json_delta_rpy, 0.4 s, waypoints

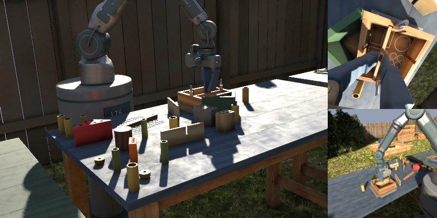R 444 271 840, -1 0 -100, -98 21 1, 12. Base. Camera 1367 -916 1191, -68 68 -28, 71 70 -5

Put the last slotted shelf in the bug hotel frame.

{"arm": {"position": {"x": 17.6, "y": -35.8, "z": 30.3}, "rotation": {"roll": 0.0, "pitch": 0.0, "yaw": -0.5}, "grip": 0.24}, "base": {"forward": 0.1, "left": 0.0, "turn_left": 0.0}}
